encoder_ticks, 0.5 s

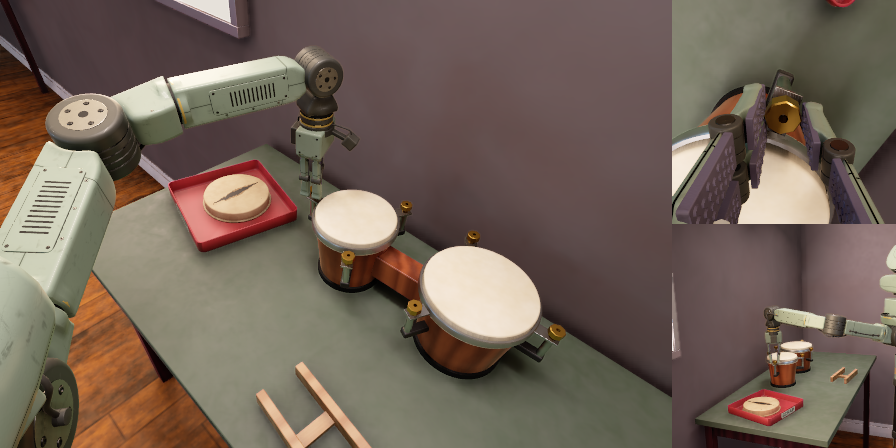R joints -17 104 90 72 77 95 46, 800 -211 178, 0 0 -100, 98 -20 0, 25. Torso joints 621. Base. Camera 122 -303 697, 74 4 -68, 12 -99 7
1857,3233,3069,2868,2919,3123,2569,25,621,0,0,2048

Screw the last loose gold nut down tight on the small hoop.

1859,3209,3036,2867,2951,3148,3192,18,621,0,0,2048
